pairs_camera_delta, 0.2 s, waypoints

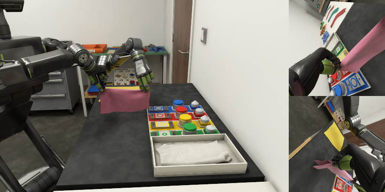R -200 -32 964, 37 85 37, -3 -39 92, 0, tips 15 39 126, 24 50 126, 8 52 127, -10 43 56, -22 42 51. L 9 -34 969, 36 85 38, -3 -40 92, 0, tips 15 -40 125, 24 -53 125, 7 -52 127, -10 -43 55, -22 -42 51. Base. Camera 494, -2 -92 -38

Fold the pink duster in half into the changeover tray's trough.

R: position x=+19 y=-1 z=-15 rotation rx=+0.0 ry=-0.5 rz=-1.0 grip=+1 thumb thumb_x=+1 thumb_y=+16 thumb_z=-5 index index_x=-2 index_y=-6 index_z=-2 middle middle_x=-2 middle_y=-8 middle_z=-4 ring ring_x=+0 ring_y=+0 ring_z=+0 little little_x=+0 little_y=+0 little_z=+0 | L: position x=+20 y=-2 z=-9 rotation rx=+0.2 ry=-0.4 rz=-1.6 thumb thumb_x=+1 thumb_y=-13 thumb_z=-4 index index_x=-1 index_y=+5 index_z=-2 middle middle_x=-1 middle_y=+8 middle_z=-4 ring ring_x=+0 ring_y=+0 ring_z=+0 little little_x=+0 little_y=+0 little_z=+0 | base forward=+0 left=+0 turn_left=+0.0
